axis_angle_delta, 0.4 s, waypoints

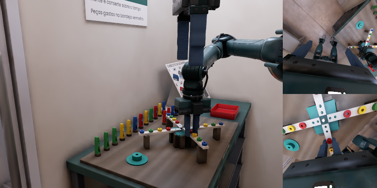R 335 -279 84, 0 0 -100, -97 -24 0, 17. L 416 34 362, 0 0 -100, 0 -100 0, 110. Base. Camera 492 433 387, 2 -97 -23, -100 -1 -1

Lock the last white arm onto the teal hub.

right position: 0.0 0.0 -0.6; rotation: 0.54 -0.76 -0.36 0.1; gripper: 0.0
base: 0.0 0.0 0.0
